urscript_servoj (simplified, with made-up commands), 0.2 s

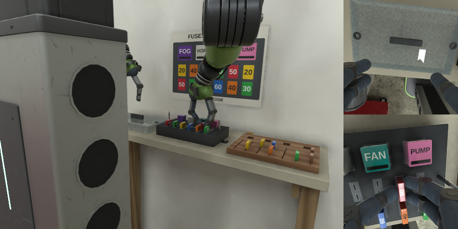R joints -25 4 82 30 -73 110, 448 -11 912, 0 -13 -99, -2 -99 13, 6, tips 0 -11 143, 12 12 146, -12 12 146. L joints 27 -4 103 38 -112 72, 405 312 986, 4 1 -100, -1 -100 -1, 80, tips 0 49 145, 12 -48 147, -12 -48 147. Torso joints 834. Base. Camera -296 -344 1118, 83 52 -22, 54 -84 1
right: servoj([-0.4320, 0.0675, 1.4330, 0.5278, -1.2699, 1.9239])
right: rq_move(242)
right: set_thumb([0.000, -0.011, 0.143])
right: set_index([0.012, 0.012, 0.146])
right: set_middle([-0.012, 0.012, 0.146])
left: servoj([0.4666, -0.0770, 1.7910, 0.6697, -1.9519, 1.2570])
left: rq_move(93)
left: set_thumb([0.000, 0.049, 0.145])
left: set_index([0.012, -0.048, 0.147])
left: set_middle([-0.012, -0.048, 0.147])
set_torso([0.834])
set_base([0.000, 0.000, 0.0000])

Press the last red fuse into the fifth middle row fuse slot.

right: servoj([-0.4274, 0.0556, 1.4897, 0.5231, -1.3104, 1.9424])
right: rq_move(241)
right: set_index([0.012, 0.013, 0.146])
right: set_middle([-0.012, 0.013, 0.146])
left: servoj([0.4669, -0.0780, 1.7922, 0.6697, -1.9519, 1.2567])
left: rq_move(92)
left: set_thumb([0.000, 0.049, 0.146])
set_base([0.000, 0.000, 0.0002])
